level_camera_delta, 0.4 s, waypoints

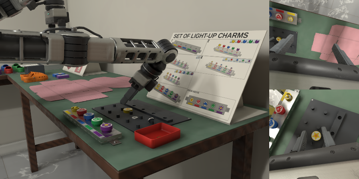R -33 219 833, -60 76 23, 35 0 94, 42. L -281 31 938, 0 100 0, -55 0 84, 110. Base. Camera 1051, -1 22 98, 100 3 0

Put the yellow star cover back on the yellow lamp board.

R502509500499551500500 L500500500 B500500500
